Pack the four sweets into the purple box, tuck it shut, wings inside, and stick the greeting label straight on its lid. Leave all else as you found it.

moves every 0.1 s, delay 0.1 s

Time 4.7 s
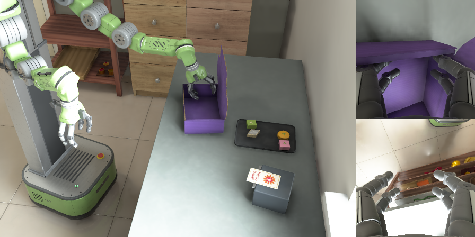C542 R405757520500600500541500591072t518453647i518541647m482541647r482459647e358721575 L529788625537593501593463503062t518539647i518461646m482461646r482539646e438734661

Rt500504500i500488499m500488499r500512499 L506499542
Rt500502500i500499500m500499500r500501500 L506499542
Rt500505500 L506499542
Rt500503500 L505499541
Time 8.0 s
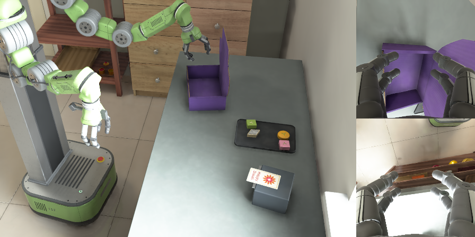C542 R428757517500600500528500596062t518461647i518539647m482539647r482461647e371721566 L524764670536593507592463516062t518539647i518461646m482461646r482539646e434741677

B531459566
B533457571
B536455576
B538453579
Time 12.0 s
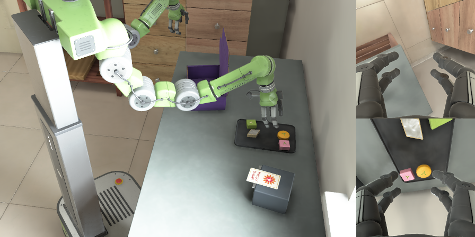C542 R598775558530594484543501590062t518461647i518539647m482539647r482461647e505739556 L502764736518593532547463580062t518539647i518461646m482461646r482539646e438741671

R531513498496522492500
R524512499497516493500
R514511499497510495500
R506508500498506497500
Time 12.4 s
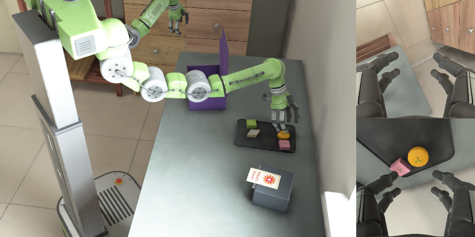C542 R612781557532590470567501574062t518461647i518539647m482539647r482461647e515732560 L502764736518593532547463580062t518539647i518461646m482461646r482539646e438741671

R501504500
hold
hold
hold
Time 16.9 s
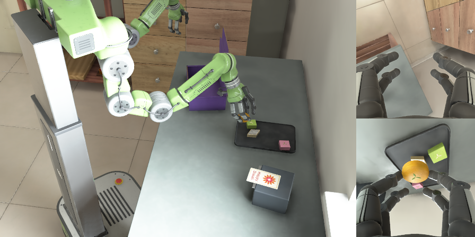C542 R566774566542588478550498587042t518471646i518530647m482521645r482479645e478755558 L502764736518593532547463580062t518539647i518461646m482461646r482539646e438740671

R440489513499491502500
R443489515499490502500
R449490520499490502500
R459492529499489502500
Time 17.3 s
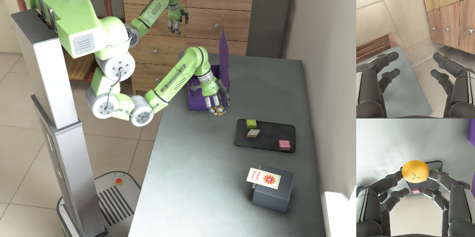C542 R541769573545588483536499593042t518471646i518530647m482521645r482479645e459757554 L502764736518593532547463580062t518539647i518461646m482461646r482539646e438740671

R470494539499487502500
R481496548499486502500
R491497556500485502500
R496499560501486501500
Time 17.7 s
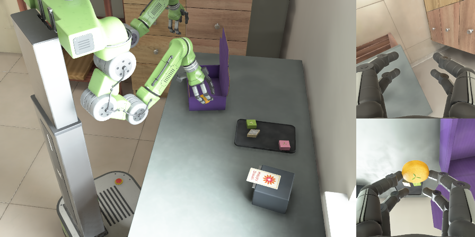C542 R530766594545589492515502599042t518471646i518530647m482521645r482479645e455755557 L502764736518593532547463580062t518539647i518461646m482461646r482539646e438740671

R496502561501489500500
R495505561501491500500
R495507560501493500500e512495531
R496514554501495500500
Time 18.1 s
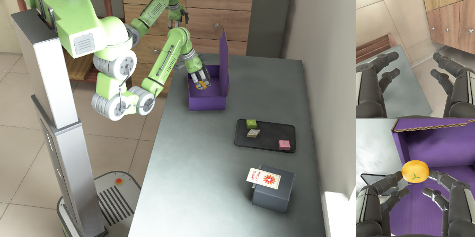C542 R528768618546589498502501600042t518471646i518530647m482521645r482479645e459754566 L502764736518593532547463580062t518539647i518461646m482461646r482539646e438740671

R496523545501497500500
R497532532501498500500
R498540519502498500500
R499542509
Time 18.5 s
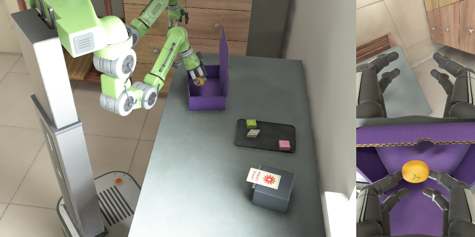C542 R527779635545589499498502600042t518471646i518530647m482521645r482479645e462755576 L502764736518593532547463580062t518539647i518461646m482461646r482539646e438740671

R499537502
R500527499
R500516499t500506499i500492498m500499500r500501500
R500508499t500499501i500502501m500504502r500496502
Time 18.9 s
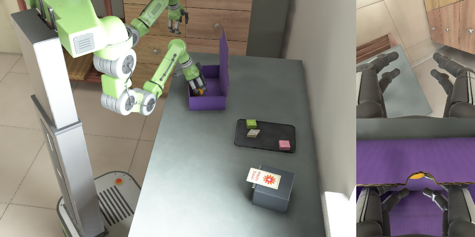C542 R527792637546589501497500600033t518475645i518524646m482521645r482479645e460762574 L502764736518593532547463580062t518539647i518461646m482461646r482539646e438740671

hold
Ri500503501
Rt501500501
R500500500500500500500t501500502i500502501m500501500r500499500
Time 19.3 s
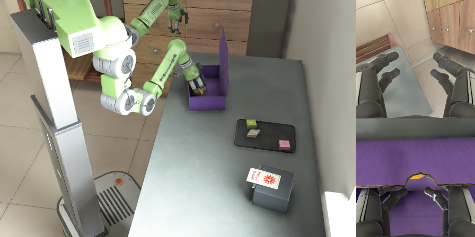C542 R527793637546589501497500600035t518475646i518526646m482525647r482475647e460762574 L501764736518593532547463580062t518539647i518461646m482461646r482539646e438740671

hold
Ri500500501
Ri500499500
hold
R500502498i500499499
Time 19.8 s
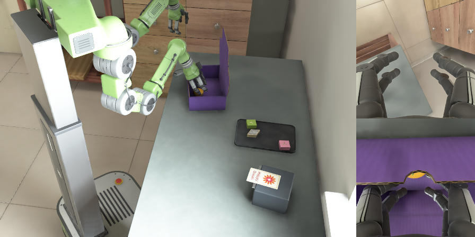C542 R527792637546589501497500600036t518474647i518527647m482526647r482474647e460762574 L502764736518593532547463580062t518539647i518461646m482461646r482539646e438740671

R500497498t501494500i500505500m500506500r500494500
R500489499t501489500i500508500m500508500r500492500
R500477497t500490499
R501466492t499496499m500504500r500496500
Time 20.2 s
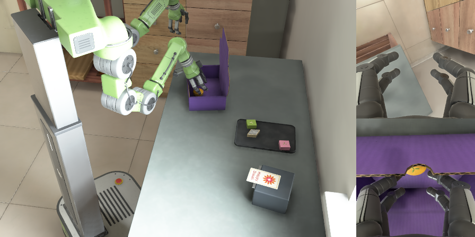C542 R527789637546589501497500600048t519467647i518531647m482531647r482469647e460761574 L502764736518593532547463580062t518539647i518461646m482461646r482539646e438740671

R502462482
R505463471500501500500t500501500 L499499498
R508470458t500501500
R511479446500502500500
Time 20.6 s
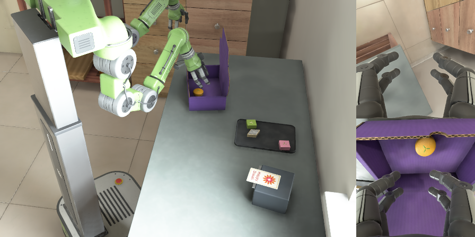C542 R529773628546589502498499600053t519465647i518534647m482533647r482467647e461757573 L502764736518593532547463580062t518539647i518461646m482461646r482539646e438740671

R512486439
R513488436499502500500
R513488436
R513489436499502500500
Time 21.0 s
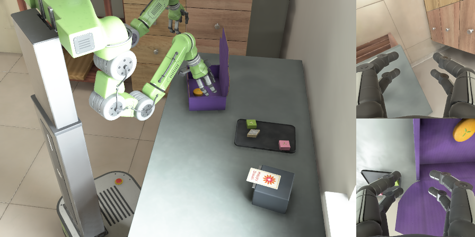C542 R534767602546589501499499600052t518465647i518534647m482533647r482467647e459757561 L502764736518593532547463580062t518539647i518461646m482461646r482539646e438740671

R514490438499503500500
R518492440e501495486
R526496447499502500500e510496491
R534502455e520498495
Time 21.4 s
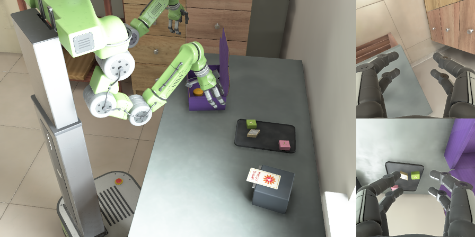C542 R542763576546589500502499600052t518465647i518534647m482533647r482467647e458756553 L502764736518593532547463580062t518539647i518461646m482461646r482539646e438740671

R544508464499502500500
R552512472499502500500
R557514476499502500500
R559515477500502499500
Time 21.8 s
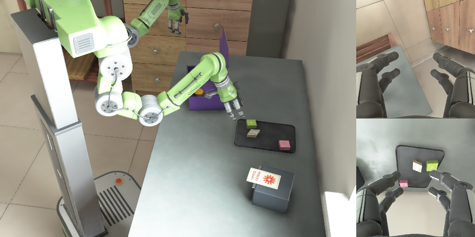C542 R562767562545589499504500600052t518465647i518534647m482533647r482466647e470755552 L502764736518593532547463580062t518539647i518461646m482461646r482539646e438740671

R559515477500502499500
R558515478500502499500
R558515479
R557516479500502498500
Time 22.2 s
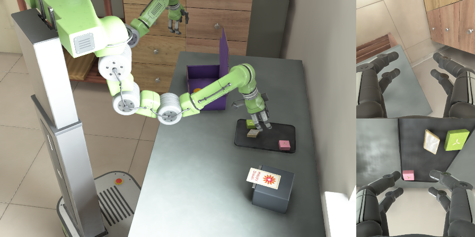C542 R591775551544590497507500600052t518465647i518534647m482533647r482466647e493750549 L502764736518593532547463580062t518539647i518461646m482461646r482539646e438740671

R550516481
R541516485
R528514490
R515510495500501499500
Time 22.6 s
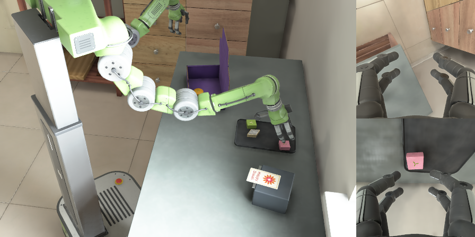C542 R609781545544590497508500600052t518465647i518534647m482533647r482466647e504743547 L502764736518593532547463580062t518539647i518461646m482461646r482539646e437740671

R506506498
hold
hold
hold
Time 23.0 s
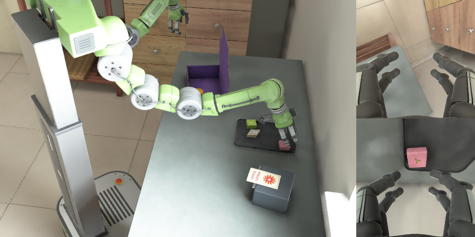C542 R612784544545589496509500600052t518465647i518534647m482533647r482466647e508741546 L502764736518593532547463580062t518539647i518461646m482461646r482539646e437740671

hold
hold
R499499500
R500499500
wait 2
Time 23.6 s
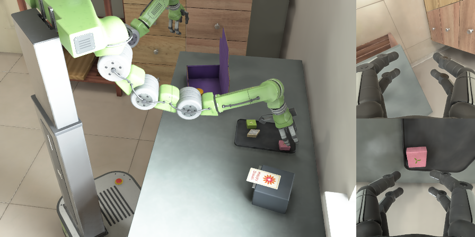C542 R612784544545589496509500600052t518465647i518534647m482533647r482466647e508741546 L502764736518593532547463580062t518539647i518461646m482461646r482539646e437740671

R498503501
R498508502500499499500
R497514503
R497517503500499500500
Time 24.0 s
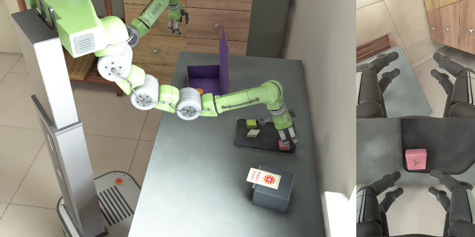C542 R612787544545589497508500600052t518465647i518534647m482533647r482466647e507742546 L502764736518593532547463580062t518539647i518461646m482461646r482539646e437740671

R498516501500499500500
R499514500
R499509500
R499504500
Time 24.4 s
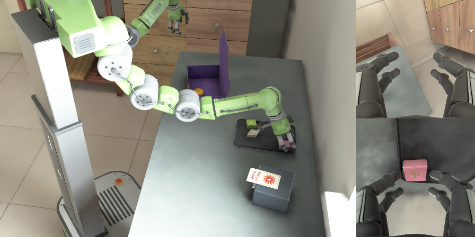C542 R612794545545589497507500600052t518465647i518534647m482533647r482466647e506745546 L502764736518593532547463580062t518539647i518461646m482461646r482539646e437740671

hold
hold
hold
Rt500506500i500494500m500494500r500506500
Rt500511500i500488500m500488500r500512500
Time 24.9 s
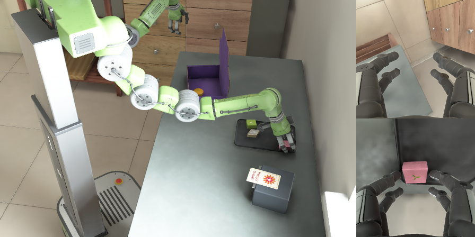C542 R612795545545589497507500600052t518466647i518534647m482533647r482467647e506745546 L502764736518593532547463580062t518539647i518461646m482461646r482539646e437740671

Rt500512500i500488500
R498499501t500504499i500494499m500494499r500505499
Rt500503498i500494497m500496498r500504498
Rt500506498i500491497m500494498r500506498
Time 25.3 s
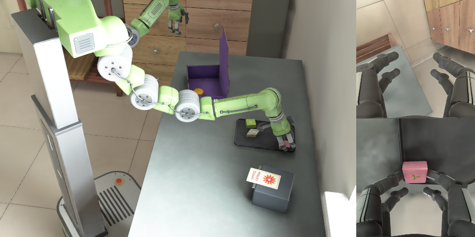C542 R612795545545589497507500600037t518473647i518526647m482522646r482477646e506745546 L502764736518593532547463580062t518539647i518461646m482461646r482539646e438740671

Rt500507499
Ri500492499
hold
hold
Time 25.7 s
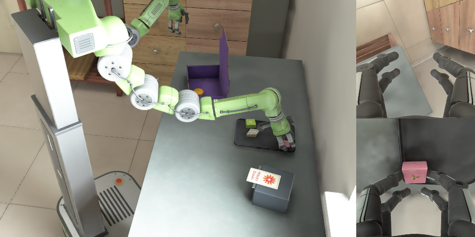C542 R612795545545589497507500600036t518473647i518526647m482517645r482482645e506745546 L502764736518593532547463580062t518539647i518461646m482461646r482539646e438740671

hold
R499492500
R497485501
R489478504500499500500
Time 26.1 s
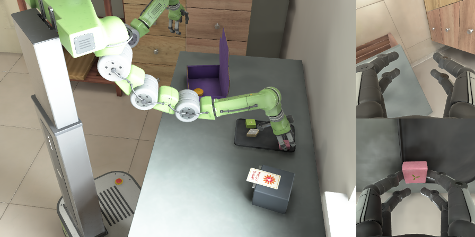C542 R612793545545589497507500600036t518474647i518526647m482517645r482483645e506745547 L502764736518593532547463580062t518539647i518461646m482461646r482539646e438740671

R480474509500498500500i500492498m500501500r500499500
R468475515499497500500
R457478520499497501500
R448484523499496502500
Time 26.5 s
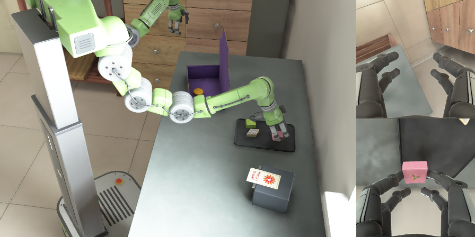C542 R601783550545589498504500600036t518474647i518526647m482518645r482482645e500748548 L502764736518593532547463580062t518539647i518461646m482461646r482539646e437740671

R444488526498495502500
R443490526498495502500i500491498m500499500r500501500
R443491526499494502500t500507499m500498500r500502500
R442492526500492501500
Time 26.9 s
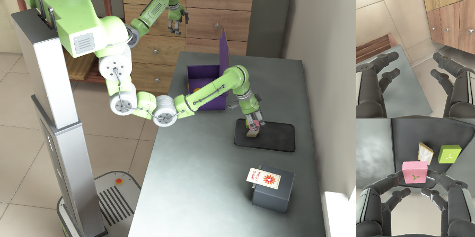C542 R574777562544590499496503600036t518474647i518526647m482517645r482482645e479757552 L502764736518593532547463580062t518539647i518461646m482461646r482539646e438740671

R442492527501490501500e457506501 Le501500501
R442493527502488501500
R444493528502487500500
R449494531502487500500
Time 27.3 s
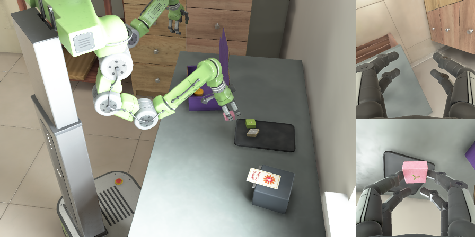C542 R550774574544589508479501598036t518474647i518526647m482516645r482484645e460760551 L502764736518593532547463580062t518539647i518461646m482461646r482539646e438740671

R456493536501487501500
R467493544501487501500
R477493551501487501500
R486493557501487501500
